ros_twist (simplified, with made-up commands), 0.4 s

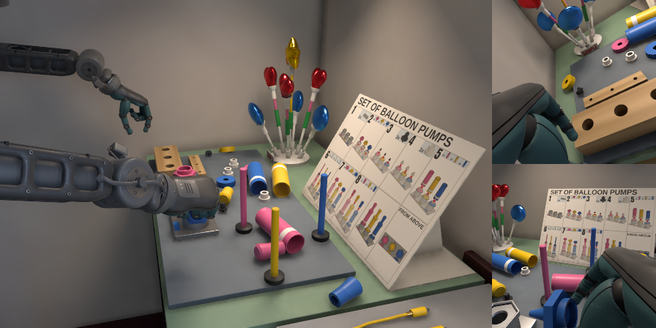R 383 -200 895, 12 59 -80, 99 1 16, 19, tips 15 23 124, 15 70 125, 7 43 65, -10 41 57. L 298 354 892, 0 -1 -100, -98 -18 0, 18, tips 15 -24 124, 15 -70 126, 7 -44 74, -10 -40 66. Base. Camera 282 -913 1285, 25 89 -38, 96 -27 -1

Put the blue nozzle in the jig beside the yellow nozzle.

right_twist: {linear: {x: 0.010, y: 0.120, z: 0.005}, angular: {x: -1.10, y: 0.04, z: 0.00}}
right_gripper: {position: 0.004}
right_thumb: {thumb_x: 0.000, thumb_y: 0.000, thumb_z: 0.000}
right_index: {index_x: 0.000, index_y: 0.000, index_z: 0.000}
right_middle: {middle_x: 0.000, middle_y: 0.003, middle_z: -0.004}
right_ring: {ring_x: 0.000, ring_y: 0.002, ring_z: -0.001}
left_twist: {linear: {x: 0.000, y: 0.000, z: 0.000}, angular: {x: 0.00, y: 0.00, z: 0.00}}
left_gripper: {position: 0.017}
left_thumb: {thumb_x: 0.000, thumb_y: 0.000, thumb_z: 0.000}
left_index: {index_x: 0.000, index_y: 0.000, index_z: 0.000}
left_middle: {middle_x: 0.000, middle_y: 0.000, middle_z: 0.000}
left_ring: {ring_x: 0.000, ring_y: 0.000, ring_z: 0.000}
cmd_vel: {linear: {x: 0.000, y: 0.000}, angular: {z: 0.000}}
